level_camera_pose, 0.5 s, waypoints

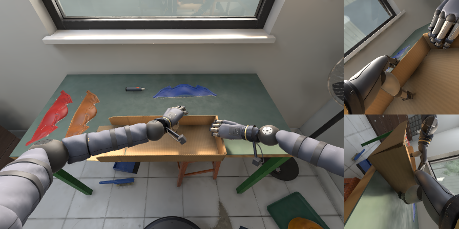R 215 619 404, -15 81 57, -98 -21 5, 9, tips 12 41 123, 21 63 125, 4 66 124, -13 69 122, -28 73 109. L 40 602 456, 21 92 34, -47 40 -79, 96, tips 16 6 124, 21 -106 124, 4 -106 126, -13 -107 122, -28 -104 102. Base. Head 0 50. Camera 1420, 0 77 64, 100 0 0
R554655351485581557402479505009t500500500i500500500m500500500r500500500l500500500 L510650364521592534453540421096t500500500i500500500m500500500r500500500l500500500 B500500500 E500500

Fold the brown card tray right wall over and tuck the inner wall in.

R554653351487581557402481504076t503459502i500534501m500532501r500526500l500528495 L508648364519591537458541419096t499502500
